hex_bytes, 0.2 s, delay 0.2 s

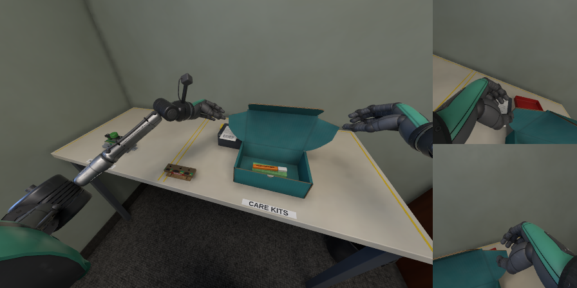R 366 215 352, -42 54 73, 71 -30 63, 26, tips 15 26 124, 21 67 125, 4 67 125, -13 68 122, -27 70 109. L 8 260 520, 86 50 8, 9 0 -100, 27, tips 15 -26 125, 21 -68 126, 4 -67 125, -13 -68 122, -27 -70 109. Base. Head 19 30. Camera 1288, -3 62 79, 100 5 0

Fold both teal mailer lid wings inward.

74988F84389C85E8CABAC800800800800800800800800800800800800800800800800800800800800800B8C800800800800800800800800800800800800800800800800800800800800
